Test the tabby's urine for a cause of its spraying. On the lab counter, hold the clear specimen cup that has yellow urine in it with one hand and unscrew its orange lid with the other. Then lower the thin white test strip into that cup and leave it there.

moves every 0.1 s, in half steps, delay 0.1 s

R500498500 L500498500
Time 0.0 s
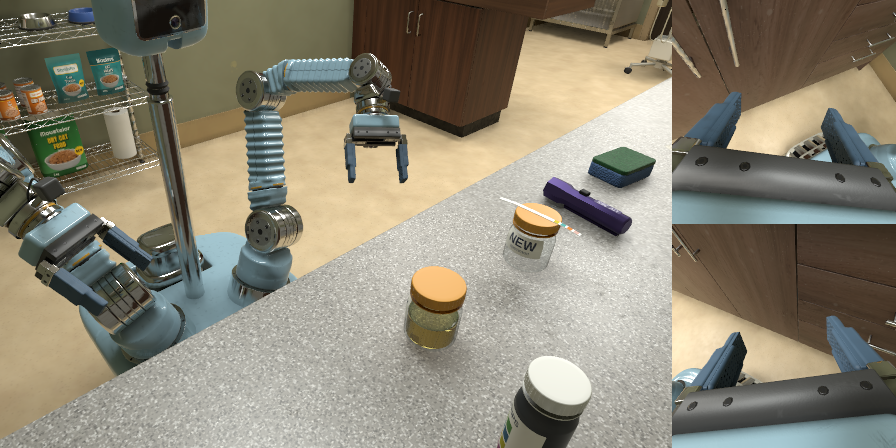C535 R431618380579557476474495403094e343613456 L526619463507566425401495486094e458605547

R500492500 L500492500
R500480500e500484500 L500480500e500484500
R500464500e500466500 L500464500e500466500
R500450500e500452500 L500450500e500452500
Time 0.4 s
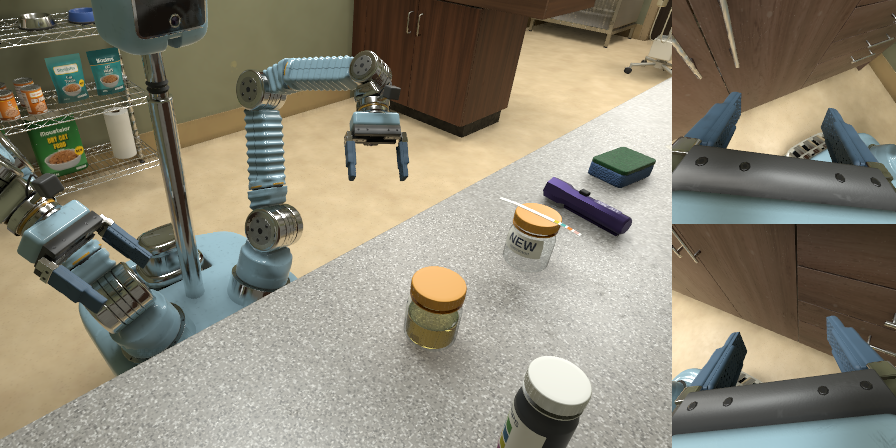C535 R431615380579557476474495404094e343610456 L526616462507566425401495486094e458602547

R498440501e502450499 L498440501e502450499
R498442501e502450499 L498442501e502452499
R500448500e500452500 L500448500e500452500
R500452500e500452500 L500452500e500452500
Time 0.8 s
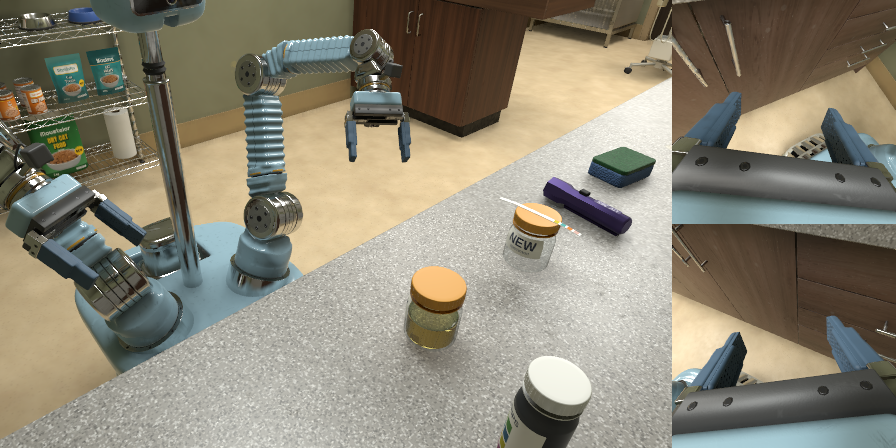C535 R431606380579557476474495403094e343602456 L526606463507566425401495486094e458595547

R500450500e500452500 L500452500e500452500
R498450501e500452500 L500450500e500452500
R501456502e498454501 L500456500e498454501
R501468502e497460502 L500468500e497458502
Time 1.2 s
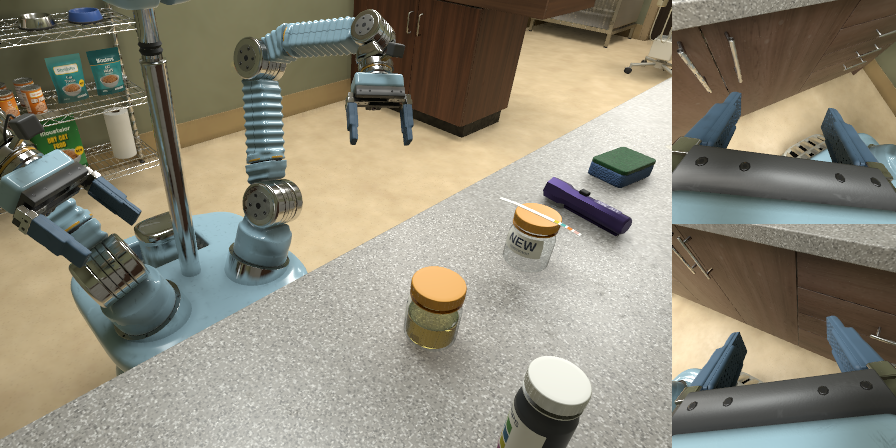C535 R431596380579557476474495403094e343593456 L526597462507566425401495486094e458586547

hold
hold
hold
hold
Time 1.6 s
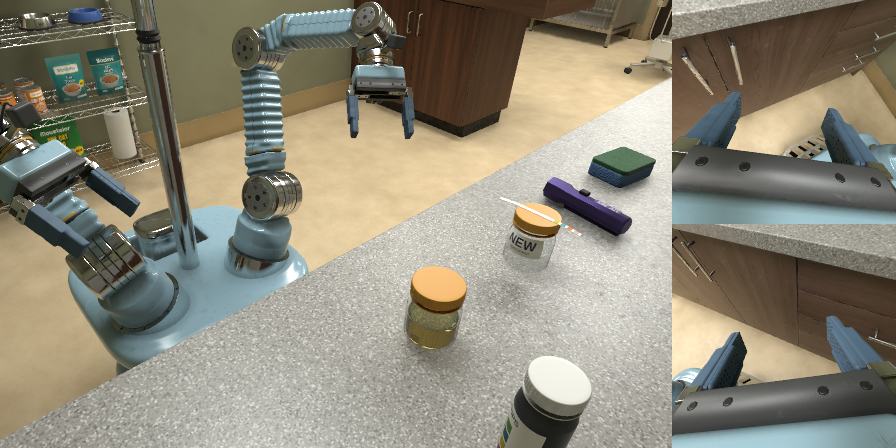C535 R431594380579557476474495403094e343588456 L526595462507566425401495486094e457581547

hold
R516492484500502500490
R535484469499506498500
R560476448501510497500 L500496500
R578470434500512496500
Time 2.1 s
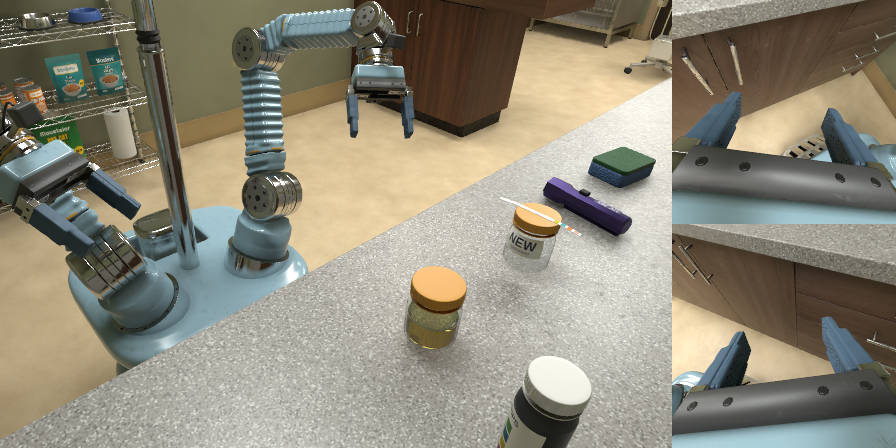C535 R434593378578557475473495404084e345586454 L526595462507566425401495486094e457581547

R592466419500514496500
R598464413499516494500
R602462411499516494500
R603460410497516495500
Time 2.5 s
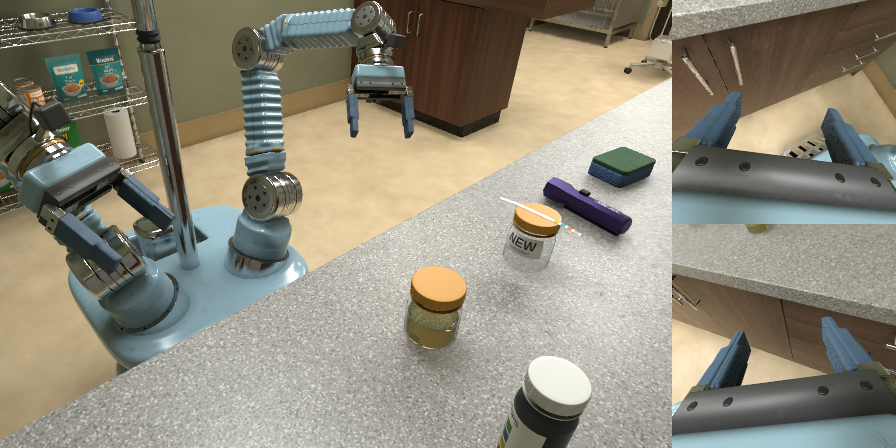C535 R451587363577555468464496407084e358578441 L526595462507566425401495486094e457581547

R605460414497516495500
R602460420498516492500
R585468439499514494500
R562474459499510494500
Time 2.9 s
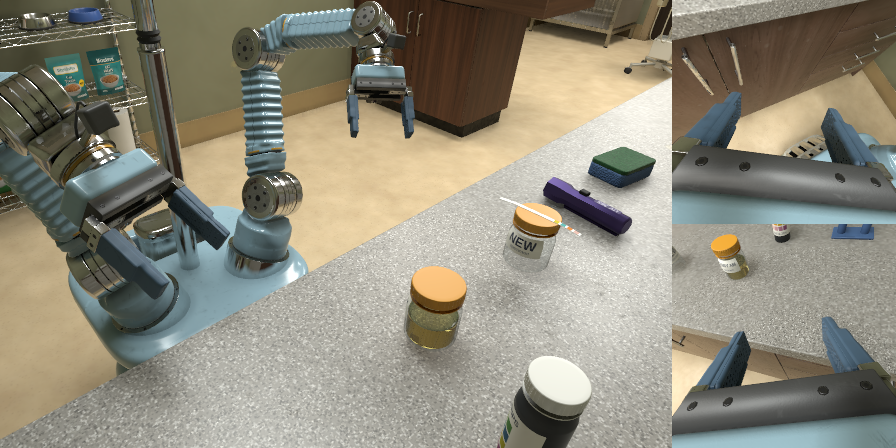C535 R471580346575553460455497411084e373576422 L526595462507566425401495486094e457581547

R546478476498508497500
R543480478498508497500e538504470
R544482476498508497500e548502480
R547482481498506497500e559498495
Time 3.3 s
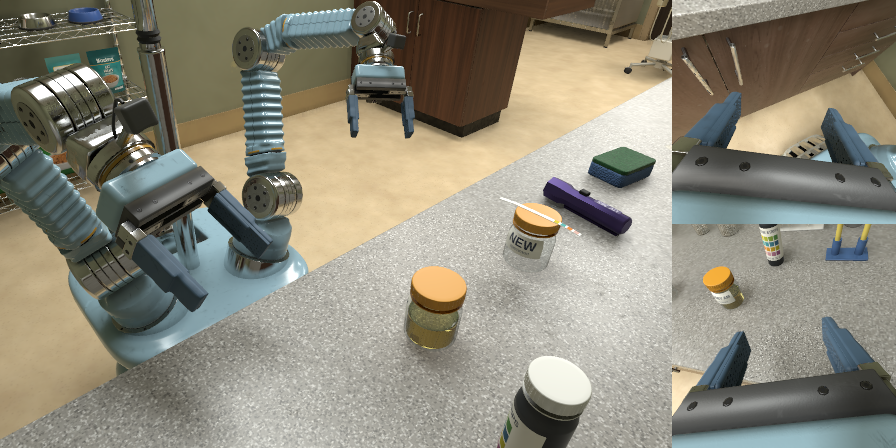C535 R483576338573551455449498414084e384577411 L526595462507566425401495486094e457581547

R549480489499506498500e565496505
R553478493499508498500e570494511
R553480493499508498500e572498510
R556480494498508497500e576502513
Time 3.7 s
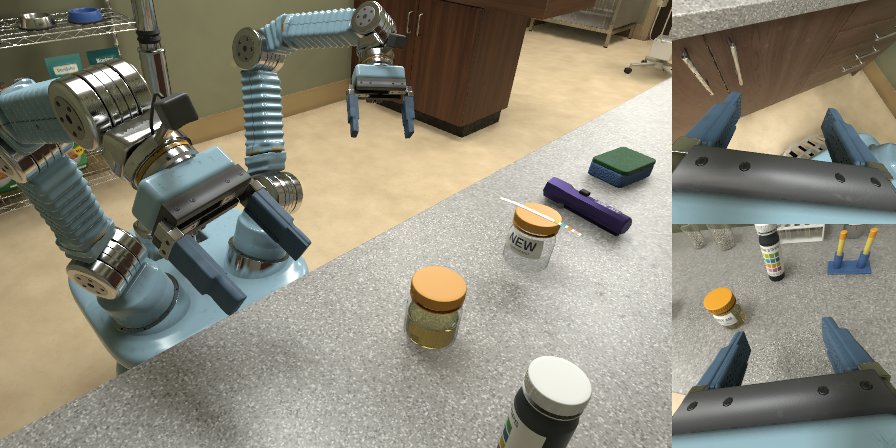C535 R491574336572550452446498416084e394577411 L526595462507566425401495486094e457581547

R568480510500508496500e590506525
R583476529500510496500e609508544
R593474547498512497500e621516556
R588474554498512497500e622526558
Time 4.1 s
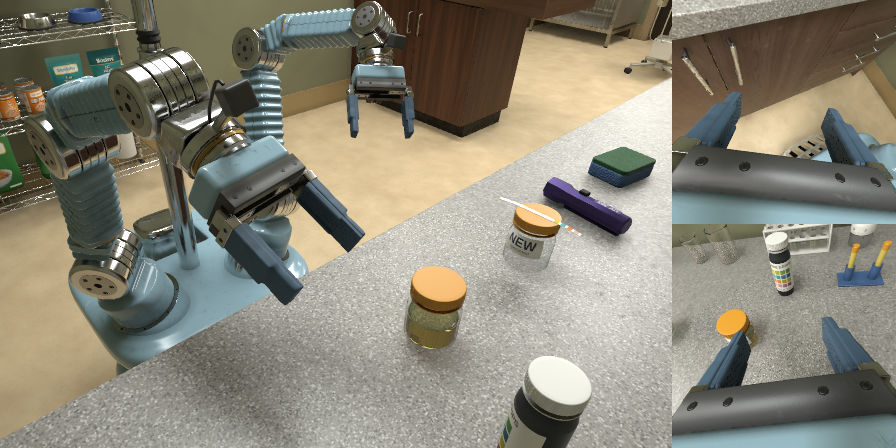C535 R505571337571549449441500419084e411578416 L526595462507566425401495486094e457581547

R579476555498510497500e615538550
R562480546e596540533
R543484531499504498500e569534517
R518492513e535518506
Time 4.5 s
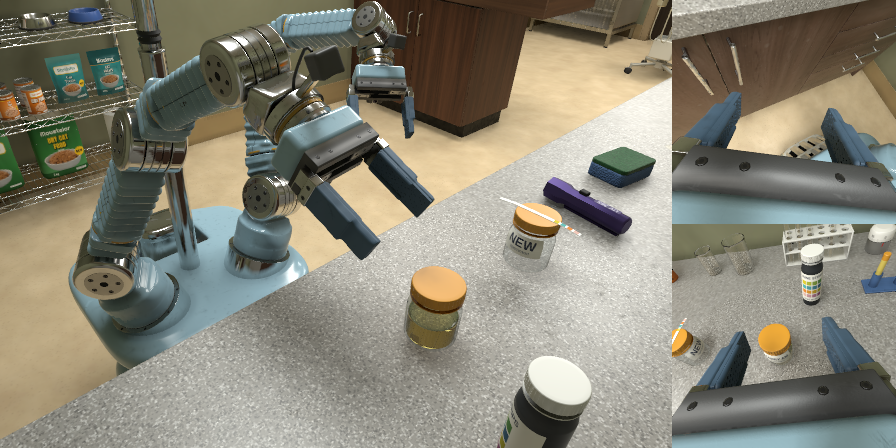C535 R521566347568547444436500423084e433584425 L526595462507566425401495486094e457581547

Re512508500
hold
hold
R496496500
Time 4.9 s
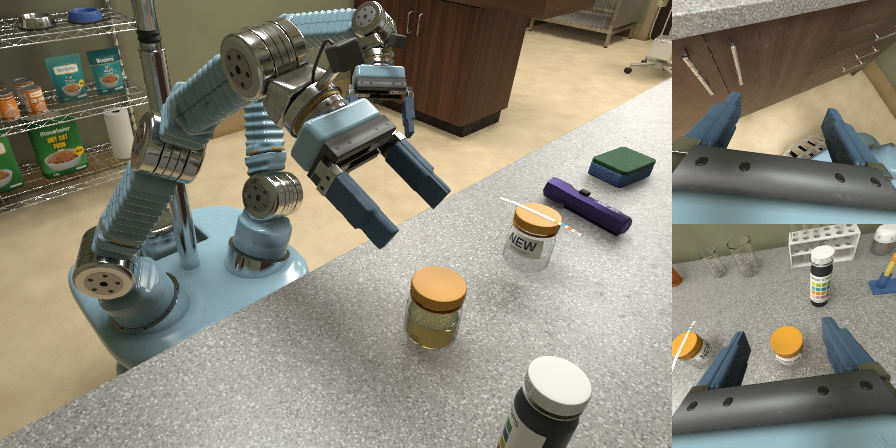C535 R524566349568547443436500423084e437586426 L526595462507566425401495486094e457581547

hold
R501506497
R512524489
R523542480
R532556475 L498498501
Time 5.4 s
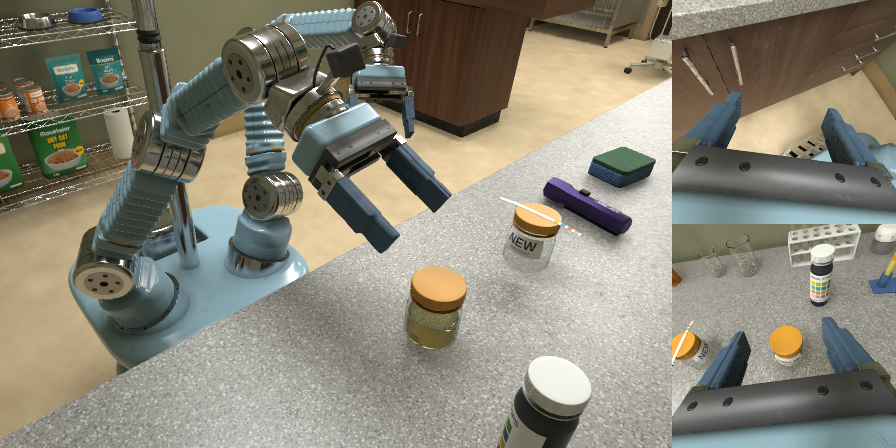C535 R525569348568547443436500423084e439587427 L526595462507566425401495486094e457581547

R532560475
R529554477
R519538485
hold
